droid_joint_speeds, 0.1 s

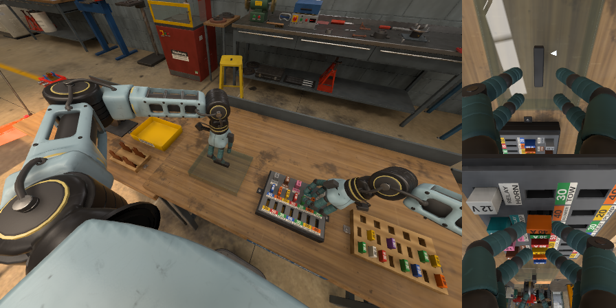R joints 91 53 -111 111 -77 50 45, 425 -108 76, -3 45 -89, -100 -7 0, 25, tips 18 -20 131, 19 21 131, -19 16 130, -19 -16 130. L joints 91 63 -100 116 -94 81 57, 424 241 113, 0 0 -100, 100 6 0, 38, tips 19 27 131, 19 -27 131, -19 -27 131, -19 27 131. Torso joints 774. Base. Camera 120 36 587, 54 29 -79, 47 -88 0

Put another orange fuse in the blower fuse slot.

[-0.06, -0.04, -0.01, -0.06, -0.02, -0.04, -0.03, 0.78, 0.000, -0.030, 0.000, 0.000, 0.047, 0.009, 0.000, 0.017, -0.004, 0.000, -0.017, -0.004, 0.00, 0.00, 0.00, 0.00, 0.00, 0.00, 0.00, 0.66, 0.000, 0.000, 0.000, 0.000, 0.000, 0.000, 0.000, 0.000, 0.000, 0.000, 0.000, 0.000, 0.000, 0.000, 0.000, 0.00]
